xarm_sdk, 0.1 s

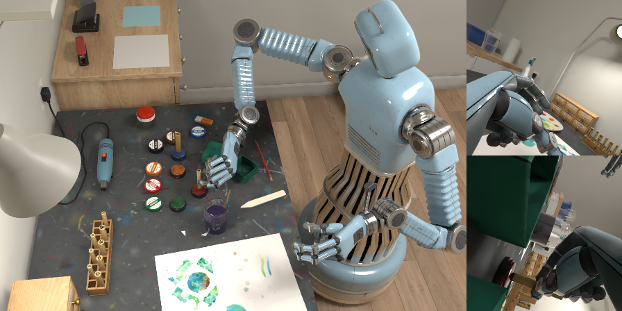R 645 -140 66, 88 -32 -35, 35 94 4, 0, tips 17 73 127, 18 98 128, 7 70 78, -10 62 66, -21 61 58. L 559 225 160, 57 -76 -31, -82 -52 -23, 75, tips 16 -43 128, 26 -135 127, 6 -135 127, -9 -63 71, -21 -61 63. Camera 1113 693 1216, -38 -56 -74, -84 53 4
right.set_servo_cartesian([645.1, -139.7, 65.7, 173.7, 69.3, 153.5])
right.set_gripper_position(0)
right.move_thumb(17.4, 73.2, 127.1)
right.move_index(17.7, 98.4, 127.9)
right.move_middle(6.7, 69.8, 78.2)
right.move_ring(-9.7, 62.4, 66.2)
right.move_little(-21.5, 61.4, 57.8)
left.set_servo_cartesian([559.2, 224.8, 160.4, -144.0, -67.2, -91.3])
left.set_gripper_position(593)
left.move_thumb(16.4, -43.3, 127.6)
left.move_index(25.7, -135.0, 127.0)
left.move_middle(6.3, -135.2, 127.1)
left.move_ring(-9.4, -63.5, 71.5)
left.move_little(-20.8, -60.9, 62.5)

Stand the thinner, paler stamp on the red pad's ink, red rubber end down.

right.set_servo_cartesian([644.9, -139.6, 65.9, 173.7, 69.3, 153.5])
right.set_gripper_position(14)
right.move_thumb(16.9, 66.1, 127.6)
right.move_index(16.7, 109.5, 126.8)
right.move_middle(6.7, 69.3, 78.5)
right.move_ring(-9.9, 62.6, 67.5)
right.move_little(-21.0, 60.8, 58.8)
left.set_gripper_position(590)
left.move_thumb(16.3, -42.0, 127.4)
left.move_index(25.7, -134.8, 127.0)
left.move_middle(6.4, -135.6, 127.3)
left.move_ring(-9.5, -63.5, 71.3)
left.move_little(-20.3, -61.1, 61.7)
